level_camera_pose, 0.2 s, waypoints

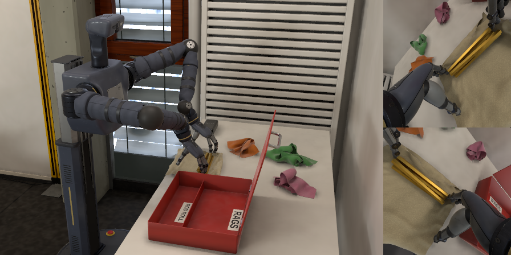R 1 906 1763, -25 97 0, 95 25 -18, 96, tips 15 -12 123, 24 107 124, 4 106 125, -13 107 121, -28 104 102. L 56 916 1975, -3 100 6, -93 -5 37, 96, tips 15 12 123, 24 -95 127, 4 -107 125, -13 -107 122, -28 -104 102. Base. Camera 1747, 0 38 93, 100 0 0
R500726691475597500595525482096t500500500i500500500m500500500r500500500l500500500 L514729744497600506407495537096t500500500i500500500m500500500r500500500l500500500 B500500500

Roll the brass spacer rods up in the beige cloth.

R500726689475597500596524483096t500500501i498500500 L515728746497600506408495538096i497490497m499500500r500499499l501500500
